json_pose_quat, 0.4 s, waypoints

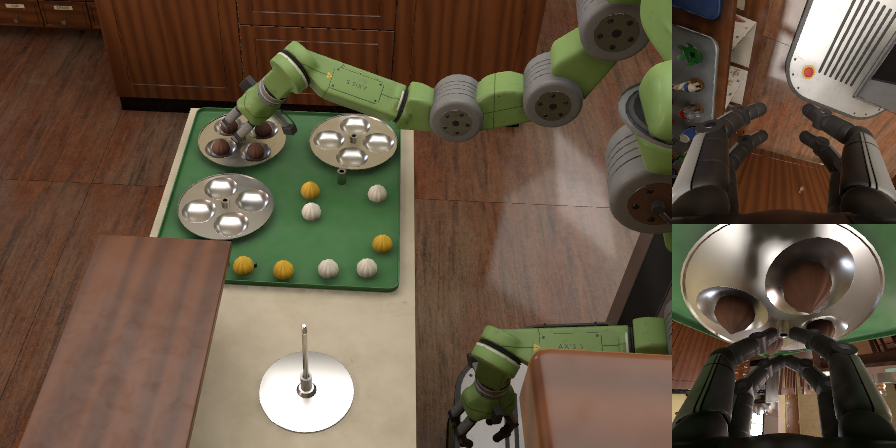R 754 -284 866, 56 -25 -79, 41 91 0, 10, tips 18 -13 146, 18 13 146, -18 6 146, -18 -4 146. L 213 187 560, 0 0 -100, -94 -34 0, 39, tips 18 27 147, 18 -27 147, -18 -27 147, -18 27 147. Base. Camera 397 997 1889, 8 -70 -71, -99 -12 1
{"right": {"position": [0.754, -0.284, 0.866], "rotation": [0.318, 0.198, 0.925, -0.069], "gripper": 0.010, "thumb": [0.018, -0.013, 0.146], "index": [0.018, 0.013, 0.146], "middle": [-0.018, 0.006, 0.146], "ring": [-0.018, -0.004, 0.146]}, "left": {"position": [0.213, 0.187, 0.560], "rotation": [0.000, 0.818, -0.575, 0.000], "gripper": 0.039, "thumb": [0.018, 0.027, 0.147], "index": [0.018, -0.027, 0.147], "middle": [-0.018, -0.027, 0.147], "ring": [-0.018, 0.027, 0.147]}, "base": [0.000, 0.000, 0.000]}

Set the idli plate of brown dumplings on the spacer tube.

{"right": {"position": [0.751, -0.281, 0.914], "rotation": [0.319, 0.198, 0.924, -0.069], "gripper": 0.000, "thumb": [0.018, -0.001, 0.141], "index": [0.018, -0.004, 0.139], "middle": [-0.018, -0.009, 0.137], "ring": [-0.018, 0.013, 0.137]}, "left": {"rotation": [0.001, 0.818, -0.575, 0.000], "thumb": [0.018, 0.028, 0.147], "index": [0.018, -0.028, 0.147], "middle": [-0.018, -0.028, 0.147], "ring": [-0.018, 0.028, 0.147]}}
